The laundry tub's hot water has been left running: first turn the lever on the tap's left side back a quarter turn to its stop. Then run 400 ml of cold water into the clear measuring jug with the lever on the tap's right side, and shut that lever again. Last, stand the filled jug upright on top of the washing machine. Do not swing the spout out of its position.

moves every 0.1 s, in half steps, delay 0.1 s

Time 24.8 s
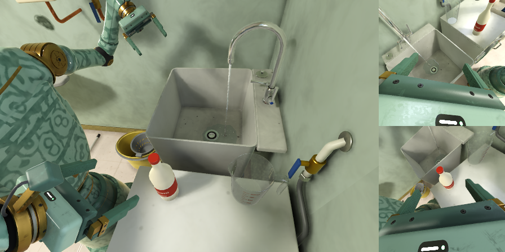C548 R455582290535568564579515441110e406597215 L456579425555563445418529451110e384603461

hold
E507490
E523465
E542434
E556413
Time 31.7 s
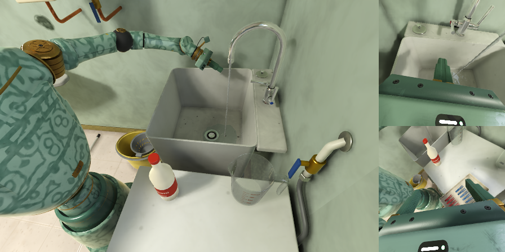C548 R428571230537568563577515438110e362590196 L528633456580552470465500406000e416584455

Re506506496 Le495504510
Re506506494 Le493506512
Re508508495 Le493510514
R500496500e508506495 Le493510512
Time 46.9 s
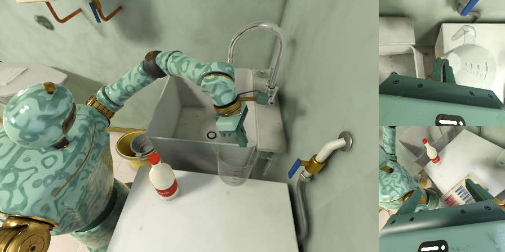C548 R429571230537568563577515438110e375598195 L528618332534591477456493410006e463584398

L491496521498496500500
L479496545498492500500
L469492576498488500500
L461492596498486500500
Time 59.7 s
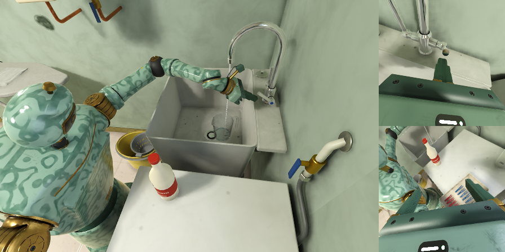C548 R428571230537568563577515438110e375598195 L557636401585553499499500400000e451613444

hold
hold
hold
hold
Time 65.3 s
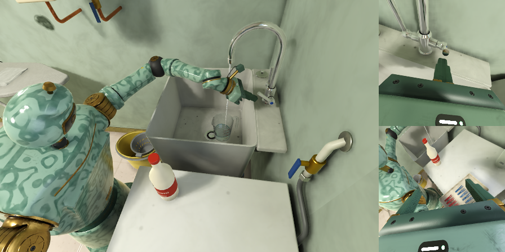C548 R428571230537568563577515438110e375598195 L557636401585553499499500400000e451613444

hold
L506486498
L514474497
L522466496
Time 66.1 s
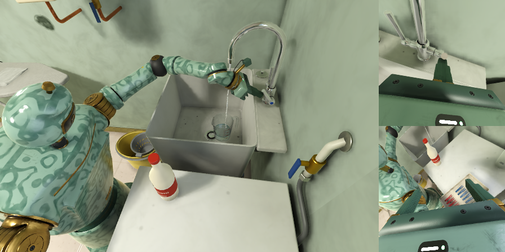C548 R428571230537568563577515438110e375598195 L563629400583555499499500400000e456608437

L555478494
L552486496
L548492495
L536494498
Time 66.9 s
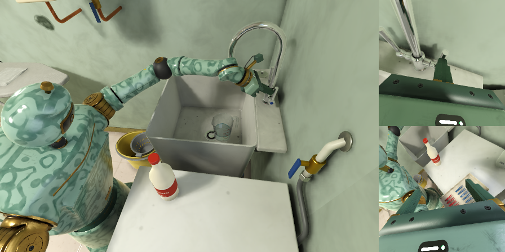C548 R428571230538568563577514438110e375598195 L570626398583556498499499400000e461608430

L522494500
L506488500500500496500
L482482499500500498500
L442472498500500504500
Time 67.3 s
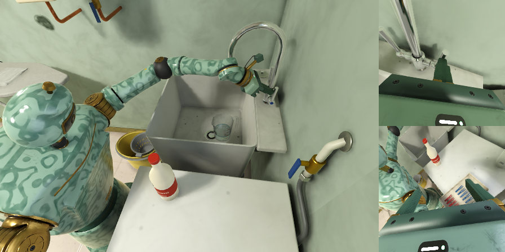C548 R429571230537568563577515438110e375598195 L570625398583556498498500400000e460607431

L402478501501502512538
L385494506501502516500
L383518506503502520500
L388540502502502524500e451496549
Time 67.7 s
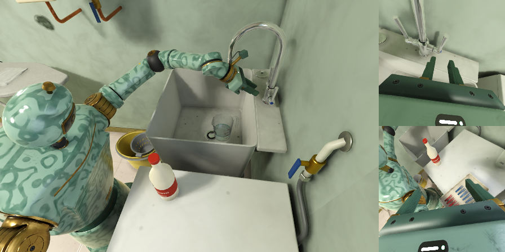C548 R429571230537568563577515439110e375598195 L545625399576565499497501400038e449604443

L394554503504504526500e455498541
L401566507504504528500
L409576516502502528500
L422584531500500526500
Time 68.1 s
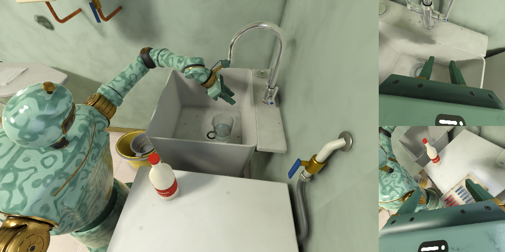C548 R428571230537568563577515438110e375598195 L525638401563578499495503400038e441605451

L437592544498498524500
L458596555497494520500
L480594565495492516500
L495590570495490514500
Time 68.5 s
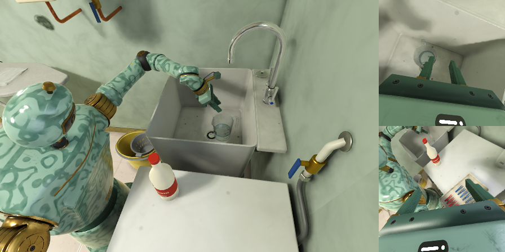C548 R428571230537568563577515438110e375598195 L519655411554584499499500400038e433613457

L501588572495490512500
L505588573493490512500
L507586575493490510500
L507584573495490510500e498514502
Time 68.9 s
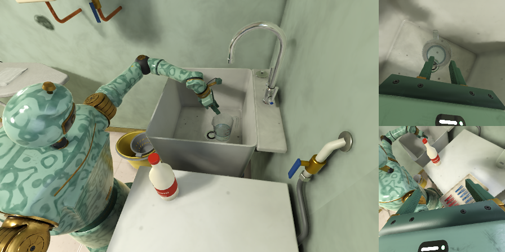C548 R428571230537568563577515438110e375598195 L520676428545589499507495400038e430619460

L505580569495490508500
L504562554496492506500
L502542536498494506500
L501518518500496502500
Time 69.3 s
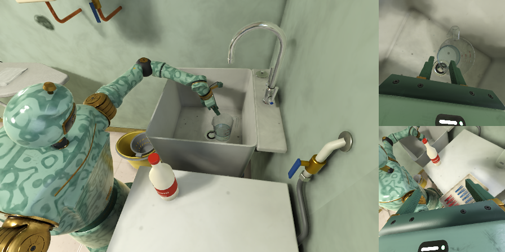C548 R428571230537568563577515438110e375598195 L521688438541591498512493401038e431622459

hold
hold
hold
L504512498
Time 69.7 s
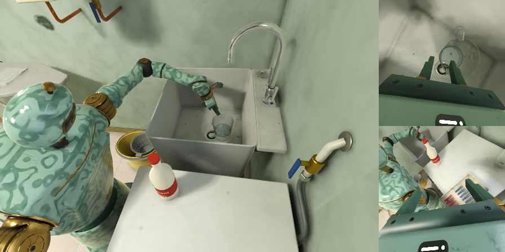C548 R428571230537568563577515438110e375598195 L521689438541591499513493401038e431622459

L510524499
L516534499
L516536499
L516538499
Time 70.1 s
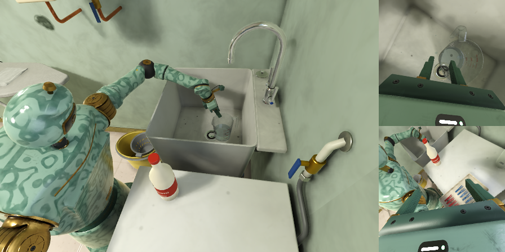C548 R428571230537568563577515438110e375598195 L524695438541591499513493401038e435624457

L516536501
L516534501
L512530499
L506516498
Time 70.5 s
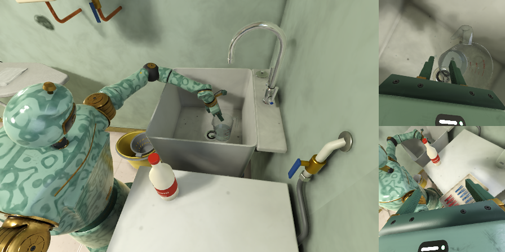C548 R429571230537568563577515438110e375598195 L528703438541591499513493401038e439627454

L502504500
hold
L500498500500500500494
hold
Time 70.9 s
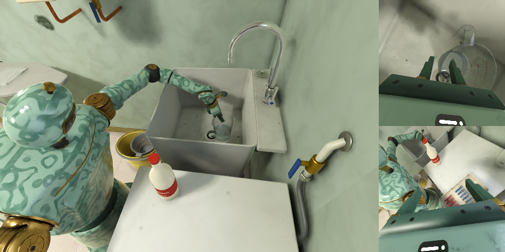C548 R428571230537568563577515438110e375598195 L528704438541591499513493401032e439627454

L500498500500500500494
hold
L498498500500500500494
hold
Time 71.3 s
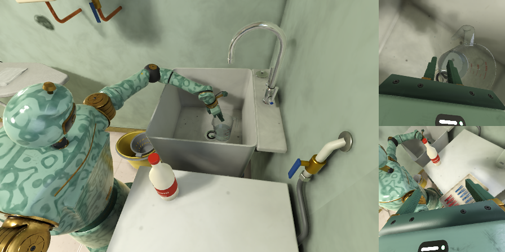C548 R428571230537568563577515438110e375598195 L528703438541591499513493401020e439627454

L500498500500500500494
hold
L500500500500500500495
hold
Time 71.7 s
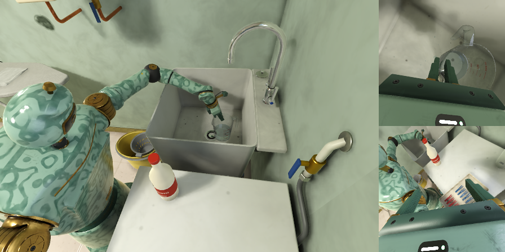C548 R428571230537568563577515438110e375598195 L528703438541591499513493401008e439627454

L498498500500500500497
hold
hold
hold
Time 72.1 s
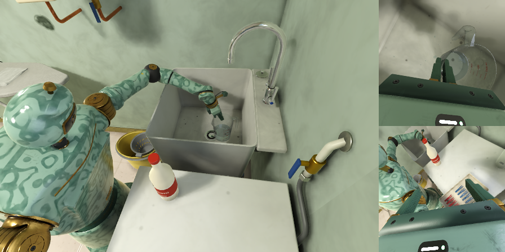C548 R429571230537568563577515438110e375598195 L528704438541591499513492401006e439627454

L498484502
L494470502
L494450500
L492438497
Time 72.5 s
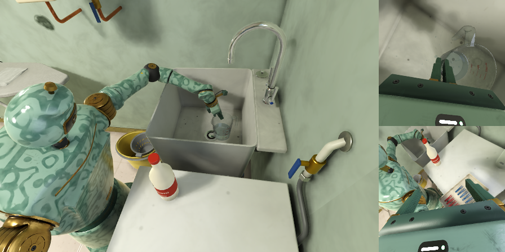C548 R429571230537568563577515438110e375598195 L527699438540591500513494401006e438625455

L492444499
L494456500
L496474500
hold
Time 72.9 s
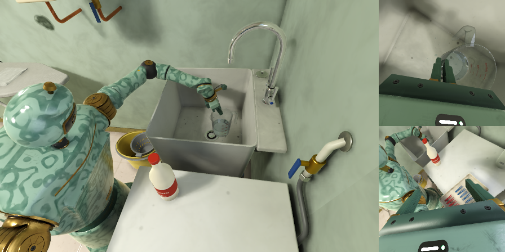C548 R429571230537568563577515438110e375598195 L526691438541591500513494401006e436623457

hold
hold
L490474497
L482450495496500498500
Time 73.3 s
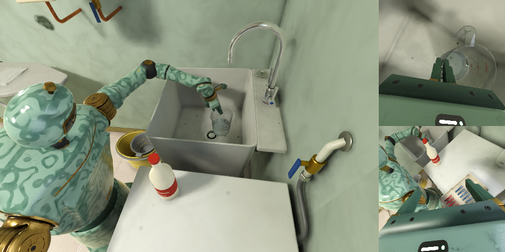C548 R429571230537568563577515438110e375598195 L526690438541591500513494401006e435623457

L472420492e467474518
L466402492
L463390489
L463390487
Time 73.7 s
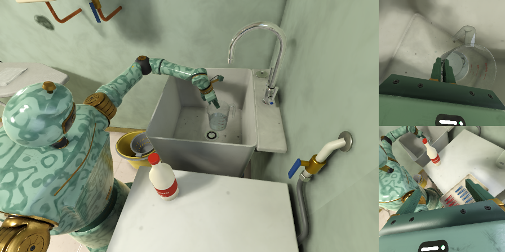C548 R429571230537568563577515438110e375598195 L518670437541591499513494401006e428618461

L463390477496502500500
L462392467496504498500
L465396454496506498500
L466400444498506498500
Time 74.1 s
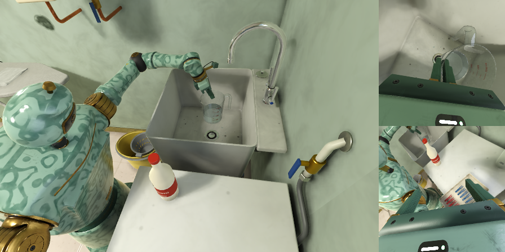C548 R429571230537568563577515438110e375598195 L511649430541591497509493401006e424614462

L468404436498508498500
Re502500500 L469406430496510498500e513464489
L469410426496512498500e517460485
L471412420496512498500e521454479
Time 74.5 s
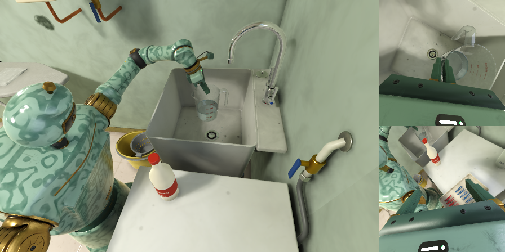C548 R429571230537568563577515438110e375598195 L505633418541591495502493400006e427607460

L478422412496512500500e530454474
L486430405498514500500
L497446396498514498500
L506460390498516498500
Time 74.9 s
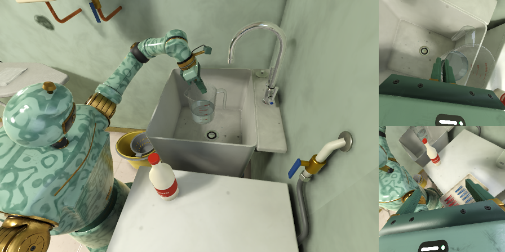C548 R429571230537568563577515438110e375598195 L502620398540591491493493400006e435598453

L516478389498516498500
L522488389498516500500
L526494387496516500500
L526498387496516500500
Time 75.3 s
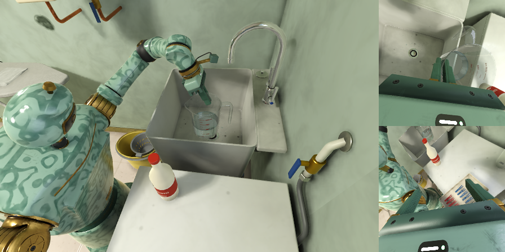C548 R429571230537568563577515438110e375598195 L507618375539591486482493402007e447592440

L526498389498516500500
L526498389498516498500
L528498388498516498500
L528498390498516500500
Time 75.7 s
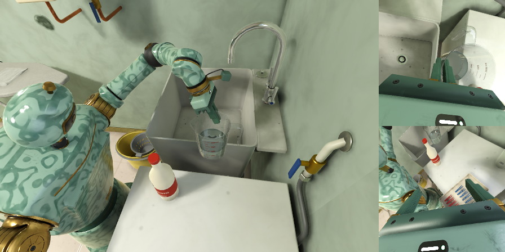C548 R429571230537568563577515438110e375598195 L512619352537591482471493405007e458590423

L528496390498516500500
L526496389498516500500
L526498389498516498500
L525500393498516498500
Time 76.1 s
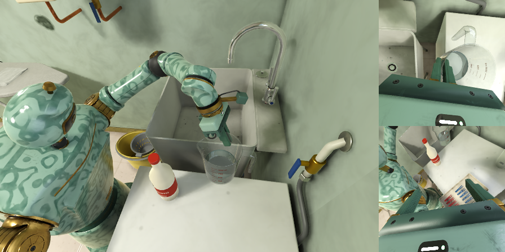C548 R429571230537568563577515438110e375598195 L519620326534591478459494409007e465589402

L522506407496512500500
L519512427496510500500
L511518453498508500500
L506520474
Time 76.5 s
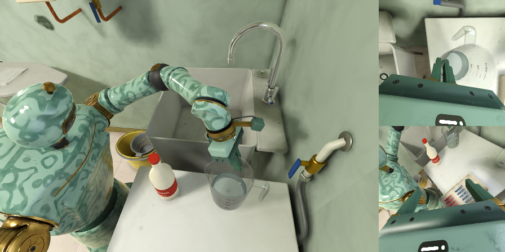C548 R429571230537568563577515438110e375598195 L522624312532591476453493412007e467591386

L503522488
L500524494
L498526496498502500500
L498522500
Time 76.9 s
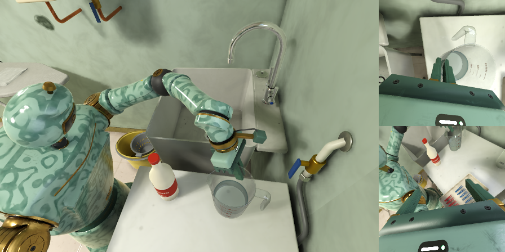C548 R429571230537568563577515438110e375598195 L523630311533591475452494412007e468595385

L498510500
hold
L496500500498500500500
hold
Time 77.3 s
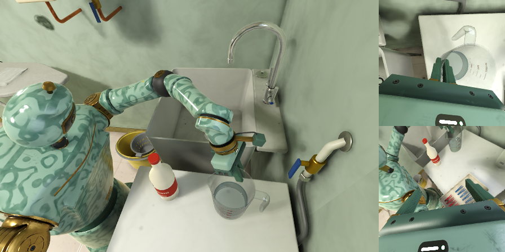C548 R429571230537568563577515438110e375598195 L523631311533591475452493413006e469596386

hold
L498504498500500500538
hold
hold
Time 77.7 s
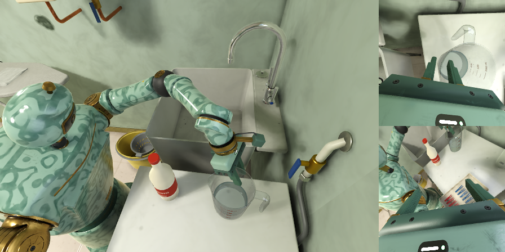C548 R428571230537568563577515438110e375598195 L523631310533591475452493413044e469596386

L498498502
hold
hold
L498496502
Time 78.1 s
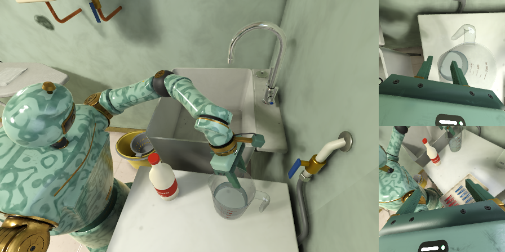C548 R429571230537568563577515438110e375598195 L523631311533591474452493413044e469596386

L494482506
L487464511
L481448517
L479440521
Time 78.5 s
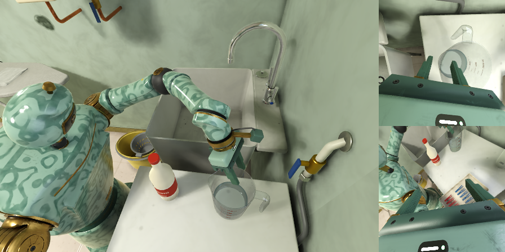C548 R429571230537568563577515438110e375598195 L520624313533591474452493412044e468592388

L478436527
L478434533
L475428540
L475424548
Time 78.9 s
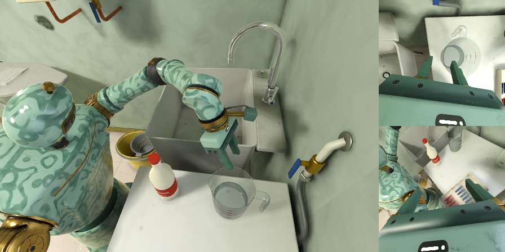C548 R429571230537568563577515438110e375598195 L516609321533591474452493413044e464585393

L479436545
L486456533
L493478518
hold
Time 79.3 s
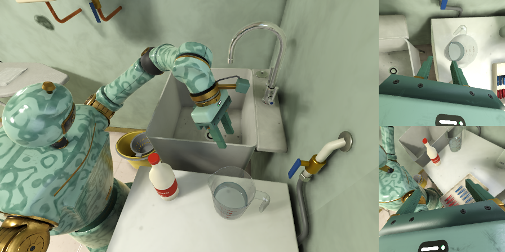C548 R428571230537568563577515438110e375598195 L513602326533591474452493413044e461580398

hold
hold
hold
hold
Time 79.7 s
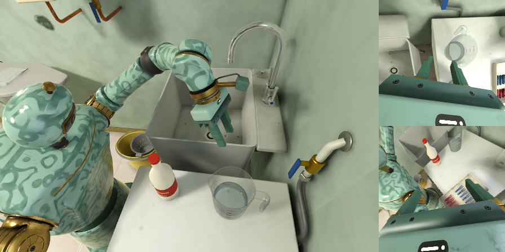C548 R428571230537568563577515438110e375598195 L513602326533591475452493413044e461580398

hold
hold
hold
hold
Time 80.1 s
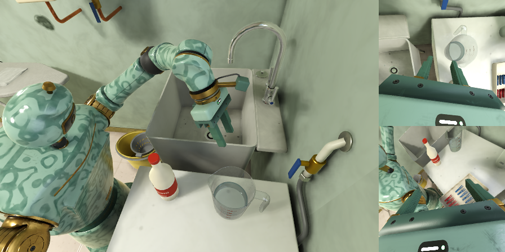C548 R428571230537568563577515438110e375598195 L513602326533591475452493413044e461580398

hold
hold
hold
hold
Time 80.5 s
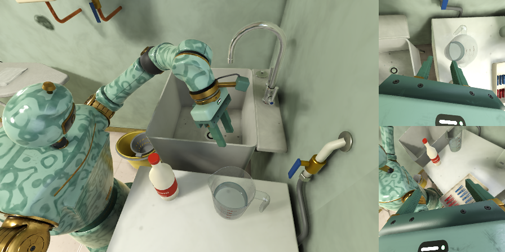C548 R428571230537568563577515438110e375598195 L513602326533591475452493413044e461580398

hold
hold
hold
hold
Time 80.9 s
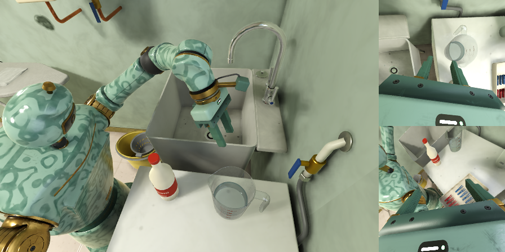C548 R428571230537568563577515438110e375598195 L513602326533591475452493413044e461580398

hold
hold
hold
hold
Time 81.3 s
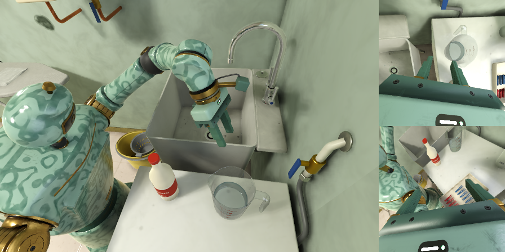C548 R428571230537568563577515438110e375598195 L513602326533591475452493413044e461580398

done
